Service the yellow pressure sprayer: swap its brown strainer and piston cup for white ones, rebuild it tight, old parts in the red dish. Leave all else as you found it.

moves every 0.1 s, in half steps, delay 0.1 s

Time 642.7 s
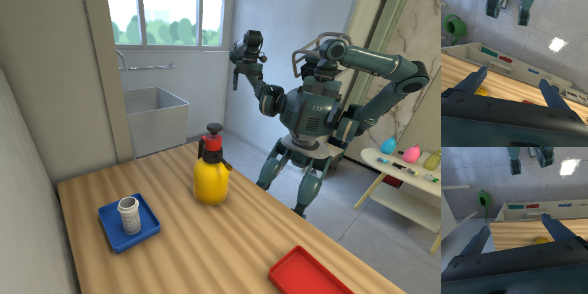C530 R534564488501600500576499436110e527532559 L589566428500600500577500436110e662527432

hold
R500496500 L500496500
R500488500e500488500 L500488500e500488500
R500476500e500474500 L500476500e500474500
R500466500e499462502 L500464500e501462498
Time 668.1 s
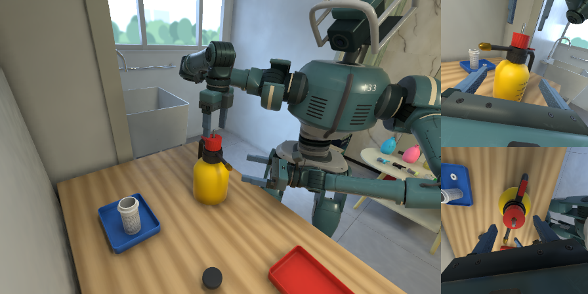C530 R502574397500600500553500585073e475539464 L525599389403500524524500597110e638572339

R497568501 L396506528502500501500e411514550
R500550500 L413506524
R500530500 L433510517
R500514500 L461512508
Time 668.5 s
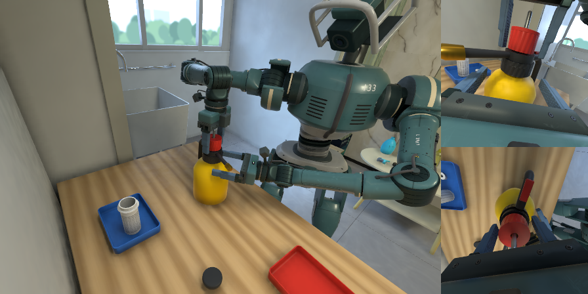C530 R501588397500600500553500585070e475543466 L503600395403500524524500597110e619575349

L487510502
R503500499
hold
hold
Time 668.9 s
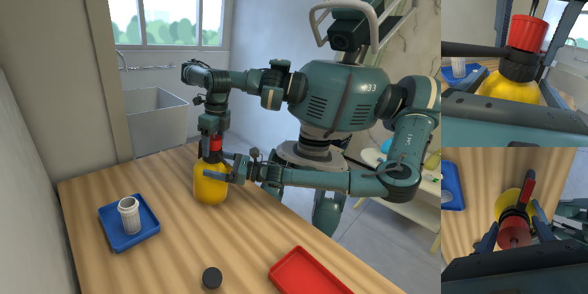C530 R501590397500600500553500585070e475544467 L499602396403500524524500597110e616577353

L500500500500500500493
hold
L500500500500500500493
hold
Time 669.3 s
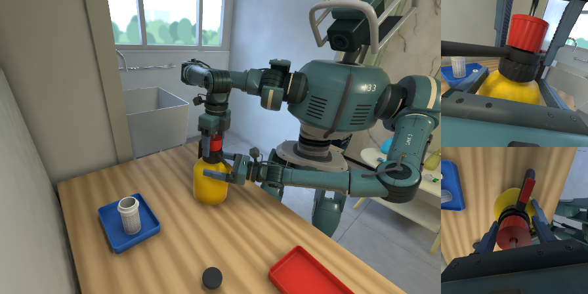C530 R501590397500600500553500585070e475544466 L499602396403500524524500597107e616577353

L500502500
L500508500
L500514500
hold
hold
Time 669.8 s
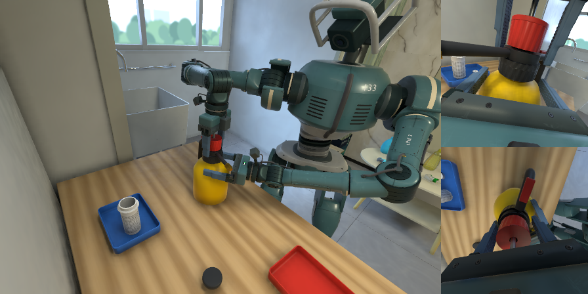C530 R501589397500600500553500585070e475543466 L499602396403498524524500597106e616578353

L500516500
hold
R497500501
R496502500
hold
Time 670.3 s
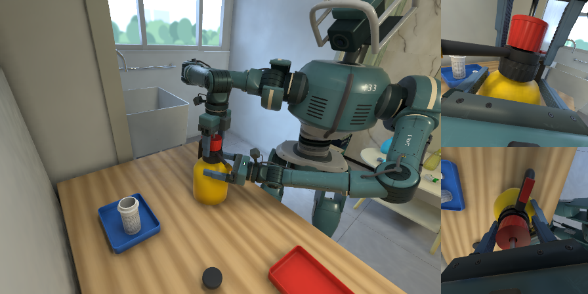C530 R501590397500600500553500585070e475544467 L499602396403498524524500597106e616578354

hold
hold
R498500499500500500460
R498500499500500500460
R498500499500500500460
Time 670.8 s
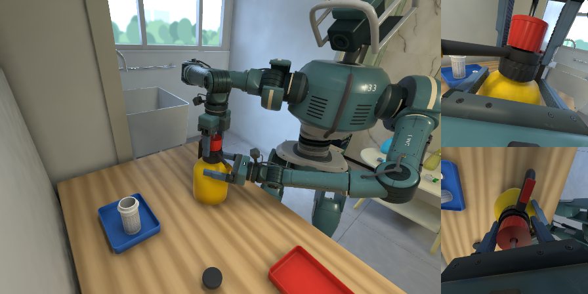C530 R501590397500600500553500585061e476544467 L499602396403498524524500597106e616578354

R500500500500500500460
R499500502500500500490
R499500502500500500490
R500504500500498500490
R500508500500494500500
R499512502500468500500
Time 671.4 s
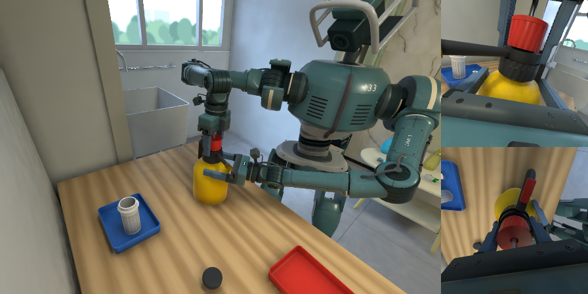C530 R501590397500600500553500585059e475544466 L499602396403498524524500597106e616578354

R499512502501426498500
R499512502501398498500
R499512502502388501500
R499512502502412501500
